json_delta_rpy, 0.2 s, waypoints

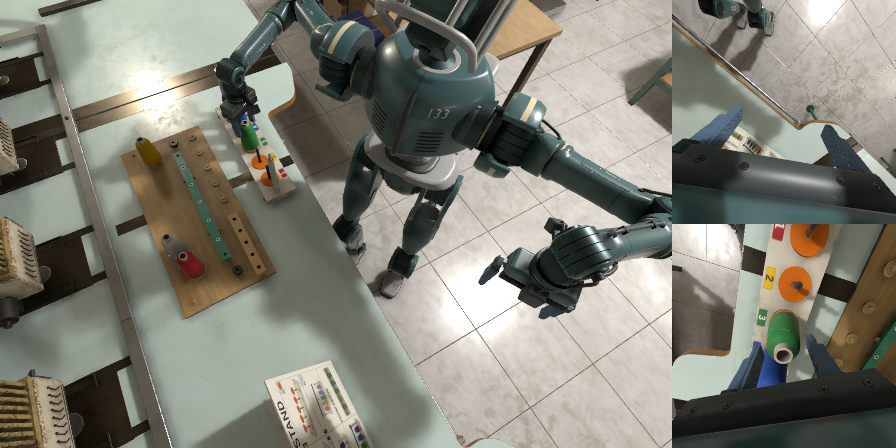R 162 -500 130, 0 0 -100, 100 0 0, 58. L 362 359 385, 0 0 -100, 0 100 0, 110. Base. Camera 724 168 1068, -40 -22 -89, -53 85 3

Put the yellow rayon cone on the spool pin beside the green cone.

{"right": {"position": {"x": 0.0, "y": -0.1, "z": 13.0}, "rotation": {"roll": 0.1, "pitch": 0.0, "yaw": 0.0}}, "base": {"forward": -0.2, "left": -0.2, "turn_left": 0.0}}
